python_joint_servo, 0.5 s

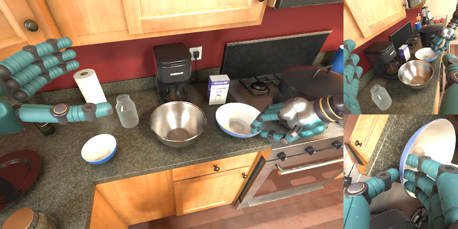R joints 9 35 -17 127 111 22 -167, 648 -262 69, 48 32 -82, 68 45 57, 6, tips 0 -19 230, 37 20 234, 0 15 232, -37 21 234. L joints 43 28 -3 99 65 90 -65, 646 383 436, 46 -88 -7, -86 -43 -26, 202, tips 0 120 232, 37 -117 234, 0 -117 234, -37 -117 234. Torso joints 223. Camera 227 211 644, 73 -11 -67, -19 -98 -5
right.servo_j([0.164, 0.614, -0.294, 2.210, 1.933, 0.385, -2.915])
right.gripper.move(0.006)
right.move_thumb(0.000, -0.019, 0.230)
right.move_index(0.037, 0.020, 0.234)
right.move_middle(0.000, 0.015, 0.232)
right.move_ring(-0.037, 0.021, 0.234)
left.servo_j([0.756, 0.480, -0.049, 1.721, 1.126, 1.572, -1.129])
left.gripper.move(0.202)
left.move_thumb(0.000, 0.120, 0.232)
left.move_index(0.037, -0.117, 0.234)
left.move_middle(0.000, -0.117, 0.234)
left.move_ring(-0.037, -0.117, 0.234)
torso.move(0.223)

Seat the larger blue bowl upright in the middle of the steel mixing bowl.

right.servo_j([0.162, 0.569, -0.274, 2.216, 1.867, 0.349, -2.839])
right.gripper.move(0.000)
right.move_thumb(0.000, -0.004, 0.224)
right.move_index(0.037, 0.012, 0.231)
right.move_middle(0.000, 0.012, 0.231)
right.move_ring(-0.037, 0.010, 0.230)
left.servo_j([0.756, 0.480, -0.049, 1.721, 1.126, 1.573, -1.130])
